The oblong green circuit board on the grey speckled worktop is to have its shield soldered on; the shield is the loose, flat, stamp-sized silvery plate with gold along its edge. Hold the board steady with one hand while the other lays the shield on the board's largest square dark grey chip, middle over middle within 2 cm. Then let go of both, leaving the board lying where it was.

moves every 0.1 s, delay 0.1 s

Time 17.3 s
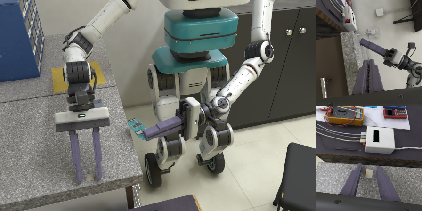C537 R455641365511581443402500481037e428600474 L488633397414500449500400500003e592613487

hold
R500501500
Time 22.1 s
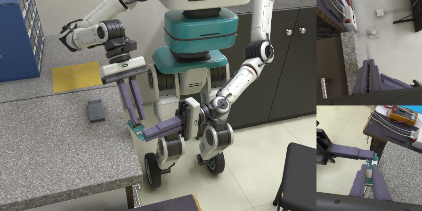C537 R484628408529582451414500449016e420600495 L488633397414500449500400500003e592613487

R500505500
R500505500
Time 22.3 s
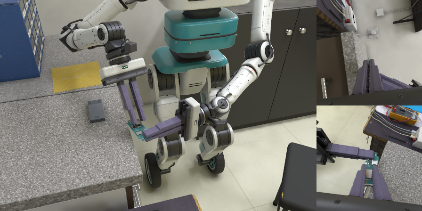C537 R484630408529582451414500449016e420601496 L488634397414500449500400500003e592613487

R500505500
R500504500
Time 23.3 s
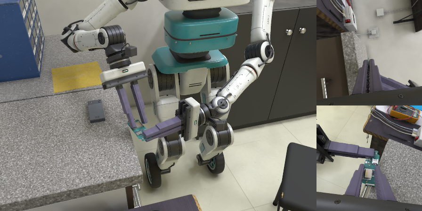C537 R484632408529582451414500449048e421601497 L488634396414500449500400500003e592613487

R500500500
hold
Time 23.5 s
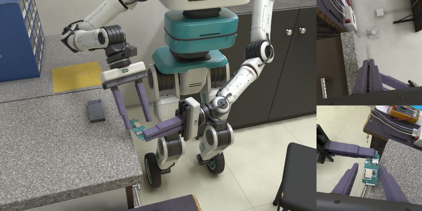C537 R484632408529582451414500449056e421601497 L488633397414500449500400500003e592613487

hold
hold
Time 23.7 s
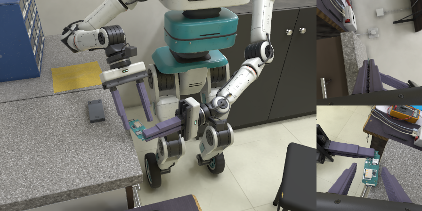C537 R484632408529582451414500449066e421601497 L488633397414500449500400500003e592613487

hold
R500500498
R501500495
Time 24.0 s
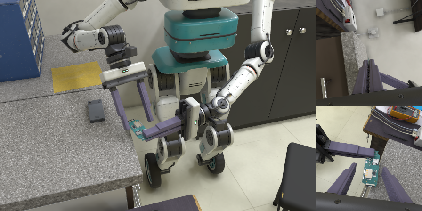C537 R484632408529582451414500449066e421601497 L488633397414500449500400500003e592613487

R501500493
R501500493
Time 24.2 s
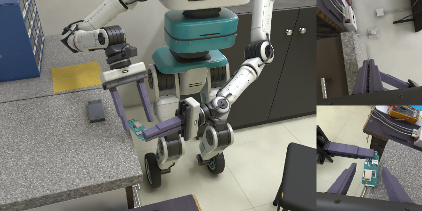C537 R485632406529582451414500449066e421601495 L488633397414500449500400500003e592613487

R501501495
R501502496
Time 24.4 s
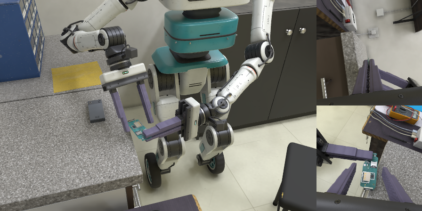C537 R485632405529582451414500449066e421601494 L488633397414500449500400500003e592613487

hold
hold
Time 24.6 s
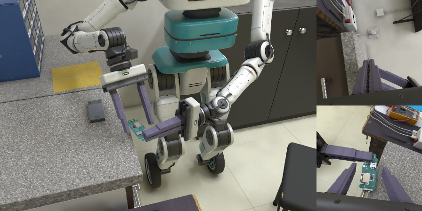C537 R485633404529582451414500449066e421601493 L488633397414500449500400500003e592613487

hold
R500500500500500500496
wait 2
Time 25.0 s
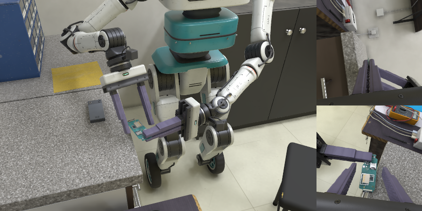C537 R485633404529582451414500449066e421601493 L488633397414500449500400500003e592613487

hold
R500500500500500500496
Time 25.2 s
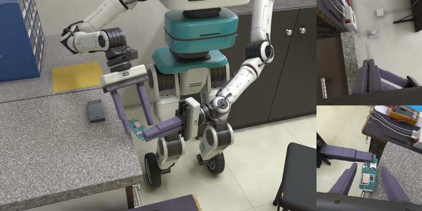C537 R485633404529582451414500449062e421601493 L488633397414500449500400500003e592613487

hold
R500500500500500500496
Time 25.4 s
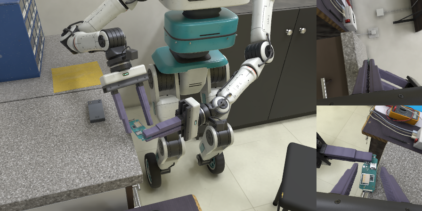C537 R485633404529582451414500449058e421601493 L488633397414500449500400500003e592613487

hold
R500500500500500500496
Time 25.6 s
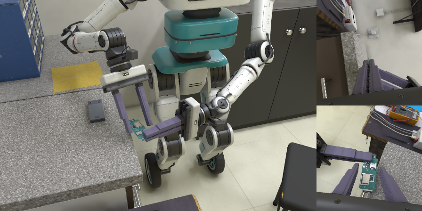C537 R485633404529582451414500449054e421601493 L488633397414500449500400500003e592613487

hold
R500500500500500500496
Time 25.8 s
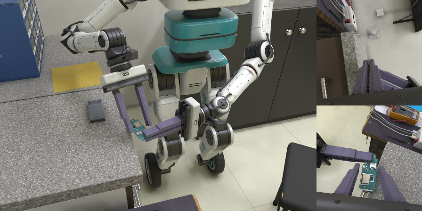C537 R485633404529582451414500449050e421601493 L488633397414500449500400500003e592613487

hold
R500500500500500500496
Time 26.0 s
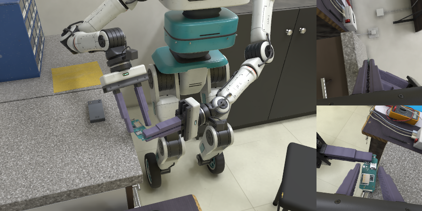C537 R485633404529582451414500449046e421601493 L488633397414500449500400500003e592613487

hold
R500500500500500500496
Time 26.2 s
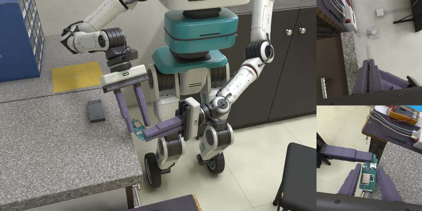C537 R485633404529582451414500449042e421601493 L488633397414500449500400500003e592613487

hold
R500500500500500500496
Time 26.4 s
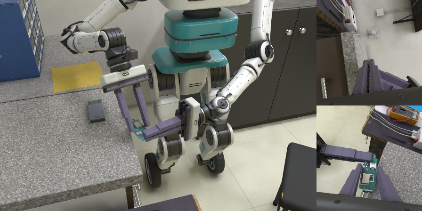C537 R485633404529582451414500449039e421601493 L488633397414500449500400500003e592613487

hold
R500500500500500500496
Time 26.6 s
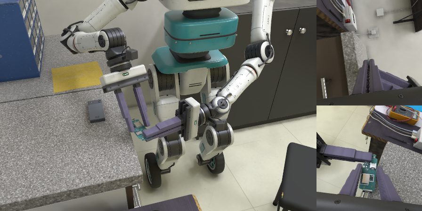C537 R485633404529582451414500449038e421601493 L488633397414500449500400500003e592613487

hold
hold
L500500500500500500527
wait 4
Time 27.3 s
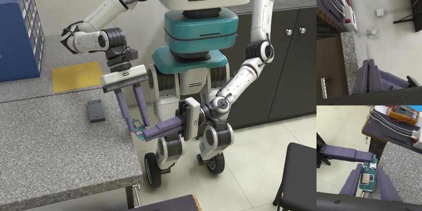C537 R485633404529582451414500449038e421601493 L488633397414500449500400500009e592613487

hold
hold
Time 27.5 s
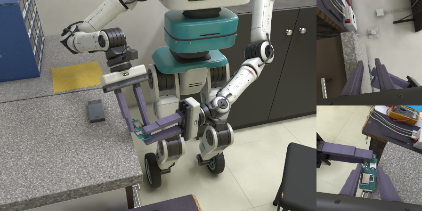C537 R485633404529582451414500449038e421601493 L488633397414500449500400500030e592613487

hold
L502500501
L507500504
L513500508
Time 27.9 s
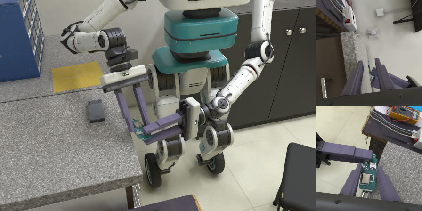C537 R485633404529582451414500449038e421601493 L488633397414500449500400500030e592613487

L519500511
R498500500 L523500513
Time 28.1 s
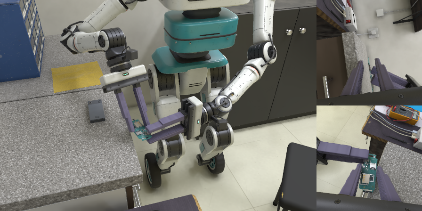C537 R485633404529582451414500449038e421601493 L491633398414500449500400500030e596615488

R493500500 L524500514
R488500499500501500500 L521500513
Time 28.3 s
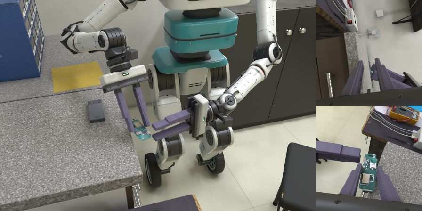C537 R485633404529582451414500449038e421601493 L496633401414500449500400500030e603617491

R484500498500502500500 L517500511
R480500497500505500500 L512500508
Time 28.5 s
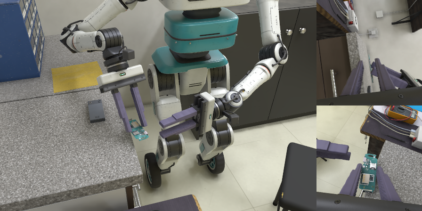C537 R482633404529582451413500450038e420601495 L501633404414500449500400500030e609618493

R478500497500509500500 L508500505
R477499496500513500500 L504500502
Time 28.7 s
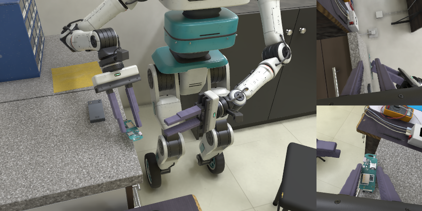C537 R478633403527582450412500453038e420601497 L504633406414500449500400500030e612618495

R475499496500516500500 L502500501
R474499496500517501500
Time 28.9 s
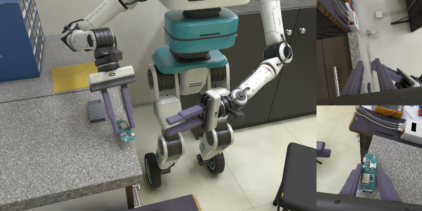C537 R471632402521582447407501464038e421602499 L505633407414500449500400500030e613618495

R474499497500516501500
R475498497500516500500
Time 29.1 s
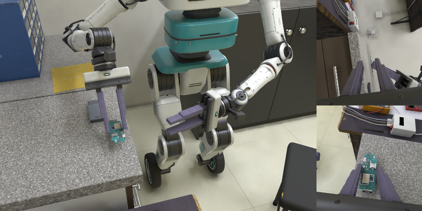C537 R467632401515582445404500474038e421602500 L505633407414500449500400500030e613619495

R476498497500517500500
R476498497500517501500
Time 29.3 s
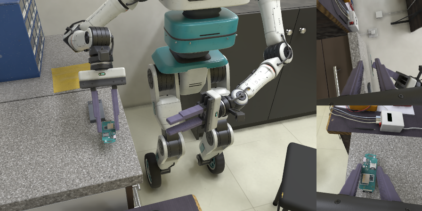C537 R460632401507582443401501489038e422604501 L505633407414500449500400500030e613619495

R476498497500517501500
R476499497500517500500
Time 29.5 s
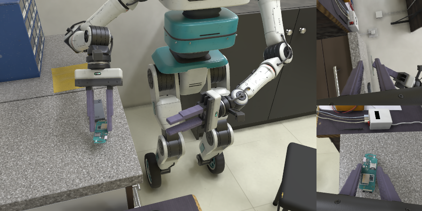C537 R456631400501582443400500499038e422604500 L505634407414500449500400500030e613619495

R475500498500516500500
R475502498500515500500
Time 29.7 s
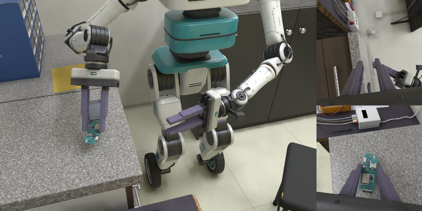C537 R450631400494582443401500512038e423605499 L505634407414500449500400500030e613619495

R477503498500514501500
R480506498500513501500
